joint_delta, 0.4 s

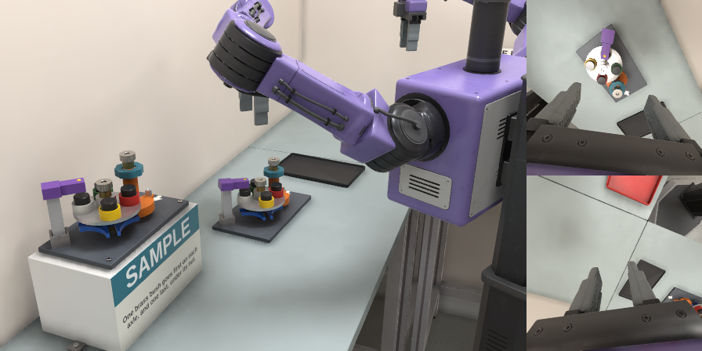R joints 135 66 73 98 -11 -144 36, 449 -349 325, 0 0 -100, -82 57 0, 40. L joints 143 50 54 108 -23 -108 -31, 452 224 260, 1 0 -100, 92 -40 1, 94. Torso joints 690. Base. Camera -473 1036 653, 68 -61 -41, -68 -74 -1

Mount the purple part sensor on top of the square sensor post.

done
